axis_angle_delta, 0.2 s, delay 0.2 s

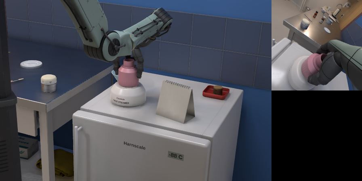R 497 329 128, 0 0 -100, -54 84 0, 74, tips 19 10 149, 31 103 150, 8 104 150, -13 48 73. Base. Camera -296 -1174 731, 45 81 -37, 88 -47 3

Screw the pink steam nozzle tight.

position: 0.0 0.0 -0.2; rotation: 0.00 0.00 -1.00 39.4; gripper: 6.0; thumb: 0.4 4.2 -0.8; index: -0.2 -2.2 -0.2; middle: 0.0 -2.1 -0.4; ring: 0.0 0.1 -0.4
base: 0.0 0.0 0.0
